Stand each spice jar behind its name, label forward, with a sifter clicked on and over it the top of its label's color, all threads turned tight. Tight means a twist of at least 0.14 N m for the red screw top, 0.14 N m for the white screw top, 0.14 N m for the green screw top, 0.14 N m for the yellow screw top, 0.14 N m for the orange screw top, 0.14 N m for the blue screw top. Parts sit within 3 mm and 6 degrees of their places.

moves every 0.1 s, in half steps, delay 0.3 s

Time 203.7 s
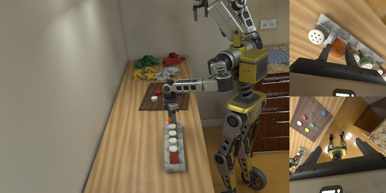C527 R588616761500600500573500568110e650596749 L513717595500600500529500404046e580654569

L500500500
L500496500
L500478502
L499460506500496500509
L499456520500486500500
L497466540500474500500
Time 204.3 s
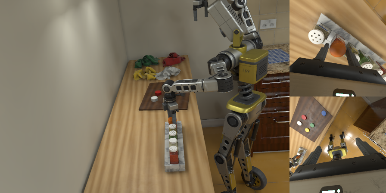C527 R587617761500600500573500568110e650596749 L513717595500600500529500404056e580654569

L493480568500458500500e463498505
L494494592500442500500e446502509
L493500610500428500500e429502515
L492500620500422500500
L493506622500420500500
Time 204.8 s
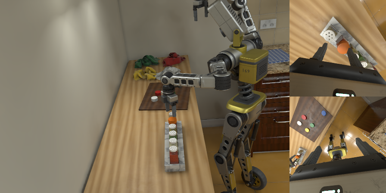C527 R588616761500600500573500568110e650596749 L512708603500600500547500412065e576652570

L495514623500418500500
L497522623502418500500
L500530621502420502500
L500532619500420502500
L502532619500420500500
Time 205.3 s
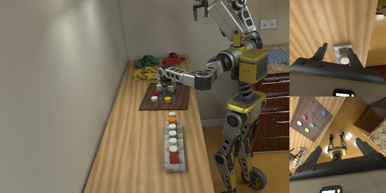C527 R587617761500600500573500568110e650596749 L511709635501600499593499464065e552653577

L504534620502420500500
L504534618502420500500
L504532616500422500500
L507530612500426500500e451538604
L507530598500436502500e465528592
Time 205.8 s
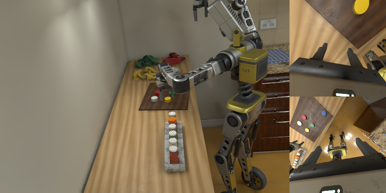C527 R587617761500600500573500568110e650596749 L511718668501600500593499536065e527663598

L507526580500448502500
L505524555502462500500
L503524535502476500500
L502516516500488500500
hold
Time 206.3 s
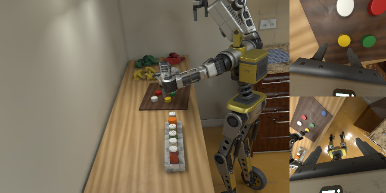C527 R587617761500600500573500568110e650596749 L513726696501600499554500584065e515673624

hold
hold
hold
L498514500
L496528497
L498534498
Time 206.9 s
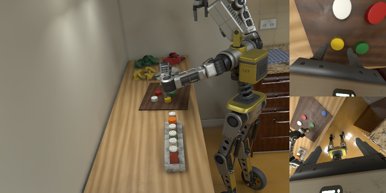C527 R587617761500600500573500568110e650596749 L513729700501600500544500590065e515675628

L500534500
L500528500
L500520500
L500510500
L500504500
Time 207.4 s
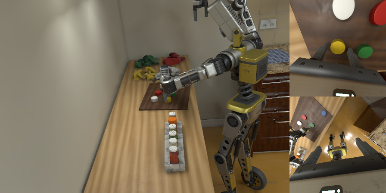C527 R587617761500600500573500568110e650596749 L513736700501600500544500590065e515677628

L500502500
hold
L500500500500500500460
L500500500500500500460
L500500500500500500460
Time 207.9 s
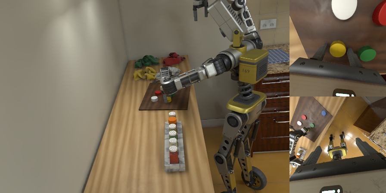C527 R587617761500600500573500568110e650596749 L513739700501600500544500590065e515678628

L500500500500500500490
L500500500500500500490
L500500500500500500490
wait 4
L500476498500498500500
L499452494500494500500
L497444477500484500500
L496450455500470500500
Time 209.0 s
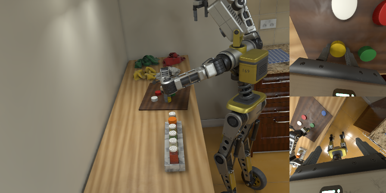C527 R587617761500600500573500568110e650596749 L513739700501600500544500590046e515678628

L494456427500448500500
L493462402500430500500
L493464388500420500500
L494462382498416500500
L496460380498416498500
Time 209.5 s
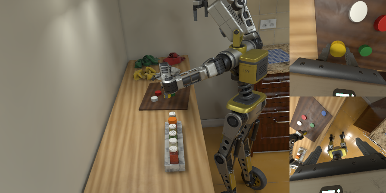C527 R587617761500600500573500568110e650596749 L512726691500600500521500598046e517672618

L496462382498416498500
L496462382500416500500
L498462381500414500500e595458426
L498462379498414500500e597466437
L498468379498414500500e596474448
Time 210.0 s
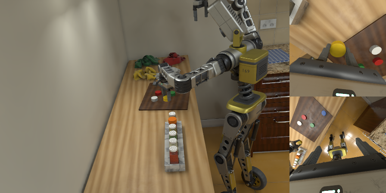C527 R587617761500600500573500568110e650596749 L510715659500600500446500584046e533659591

L500478379498412500500e594478458
L501490377500412500500
L503494375500412500500
L503496375498412500500
L505496377498412498500e560488492
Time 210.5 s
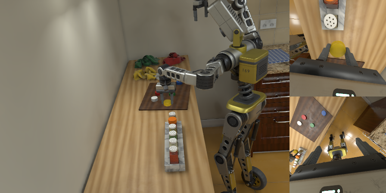C527 R587617761500600500573500568110e650596749 L510707626500600500402500518046e560650574

L506496384500416500500e551494495
L506498398500428500500e539494497
L505502416498442500500e524494499
L504508442498458500500
L501514462498472500500
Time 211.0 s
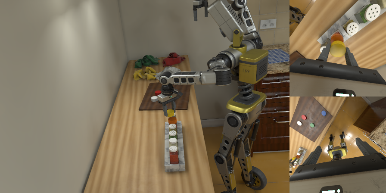C527 R587617761500600500573500568110e650596749 L511705593500600501420501440046e579646570

L500510482498486500500
hold
L500500500
hold
hold
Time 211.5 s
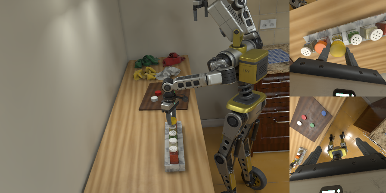C527 R587617761500600500573500568110e650596749 L512707578500600500447500415046e583645570

L500504502
L500508502
L500512502
L500512500
L500510500
L500510500
